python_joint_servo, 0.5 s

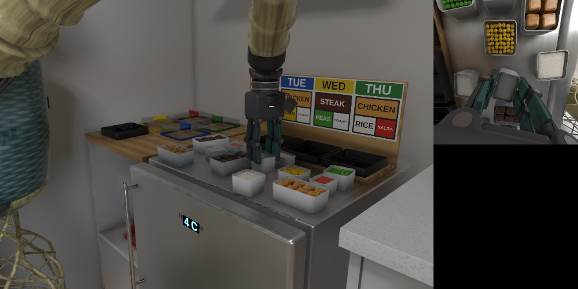R joints 134 55 34 122 -78 -63 -29, 617 -315 64, 1 0 -100, -99 15 -1, 40. Torso joints 605. Base. Camera 76 -925 315, 53 80 -27, 83 -56 -1
arm.servo_j([2.339, 0.956, 0.598, 2.123, -1.353, -1.103, -0.514])
arm.gripper.move(0.040)
torso.move(0.605)
base.move(0.000, 0.000, 0.000)

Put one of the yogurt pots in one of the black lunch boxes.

arm.servo_j([2.378, 0.904, 0.628, 2.019, -1.236, -1.160, -0.318])
arm.gripper.move(0.038)
